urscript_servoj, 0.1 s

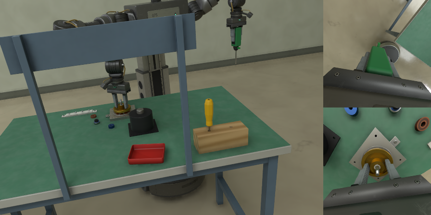R joints 101 68 -123 123 -68 -9 18, 371 -433 49, 0 0 -100, -82 -57 0, 46. L joints 134 48 -122 134 -72 22 -9, 396 317 254, 0 0 -100, 0 -100 0, 42. Torso joints 774. Base. Camera 1594 -835 575, -81 42 -41, 49 86 -10
servoj([1.7607, 1.1839, -2.1541, 2.1515, -1.1903, -0.1564, 0.3081]) # right
rq_move(149) # right
servoj([2.3436, 0.8333, -2.1353, 2.3324, -1.2541, 0.3879, -0.1546]) # left
rq_move(158) # left
set_torso([0.774])
set_base([0.000, 0.000, 0.0000])

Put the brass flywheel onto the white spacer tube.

servoj([1.7584, 1.1846, -2.1548, 2.1504, -1.1877, -0.1590, 0.3063]) # right
rq_move(134) # right
servoj([2.3458, 0.8319, -2.1339, 2.3317, -1.2548, 0.3911, -0.1538]) # left
rq_move(185) # left
set_base([0.000, 0.000, 0.0001])
